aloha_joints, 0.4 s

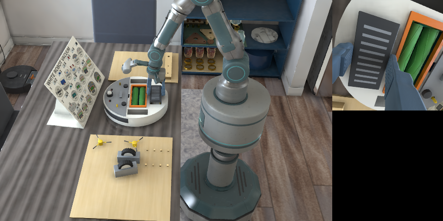R joints 7 22 134 4 17 78, 424 -43 850, 14 1 -99, 99 2 14, 58. Torso joints 129. Base. Camera 337 1475 2103, 0 -74 -67, -100 -2 2
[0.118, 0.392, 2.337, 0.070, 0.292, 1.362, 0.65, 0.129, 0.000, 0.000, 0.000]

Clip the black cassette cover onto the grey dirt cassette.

[0.116, 0.414, 2.310, 0.043, 0.331, 1.389, 0.55, 0.129, 0.000, 0.000, 0.000]
